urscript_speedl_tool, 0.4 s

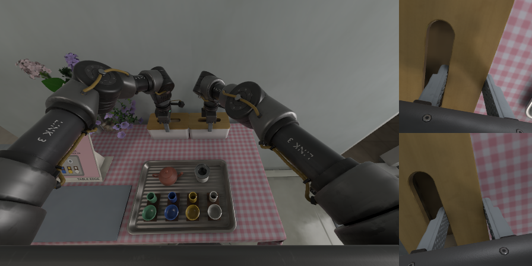R 55 576 537, 0 100 0, 1 0 -100, 48. L -168 577 534, 0 100 0, 2 0 -100, 48. Base. Head 0 50. Camera 672, 0 76 64, 100 0 0

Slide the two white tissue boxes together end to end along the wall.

speedl(in_tool([0.002, 0.000, -0.001, 0.00, 0.00, 0.00]), a=5) # right
rq_move(103) # right
speedl(in_tool([0.001, 0.001, 0.001, 0.01, -0.01, -0.01]), a=5) # left
rq_move(103) # left
set_base([0.000, 0.000, 0.000])
set_head([0.00, 0.00])
